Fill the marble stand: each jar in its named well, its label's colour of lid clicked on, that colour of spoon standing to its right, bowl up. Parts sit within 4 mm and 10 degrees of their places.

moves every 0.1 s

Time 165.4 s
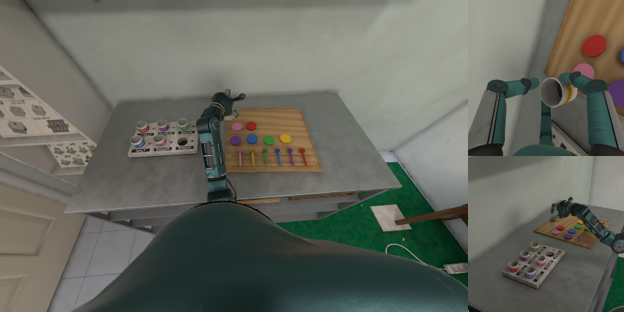C558 R491623391519563575485577439044t500478648i530517652m470517652e490637284

R447508477500489500500
R447508477500489500500
R447508476500489500500
R447508476499489500500
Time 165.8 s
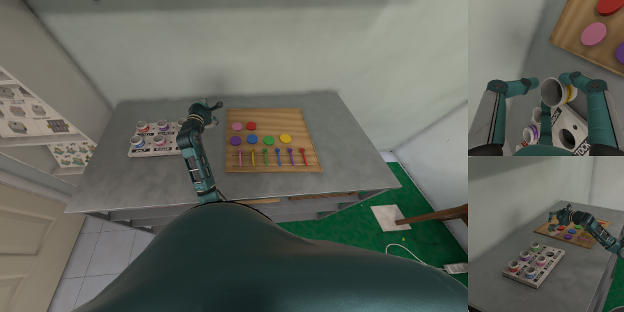C558 R467626380507563577496578437044t500478648i530517652m470517652e485641275

R447508476499488500500
R448509476500488501500
R450509477500488501500
R456509480499488500500
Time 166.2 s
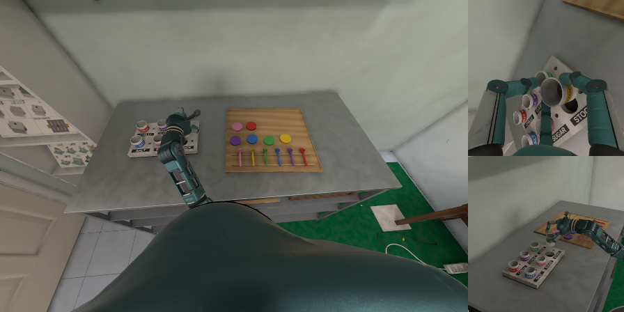C558 R444630370492563577507577437044t500478648i530517652m470517652e481643268

R465509484500488500500
R479514491500491501500
R492517497
R499512499500498500500
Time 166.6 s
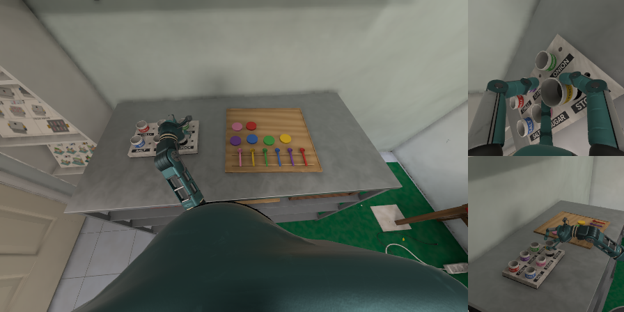C558 R436635366484563576513577438044t500478648i530517652m470517652e481645265

hold
hold
hold
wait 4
R501503500
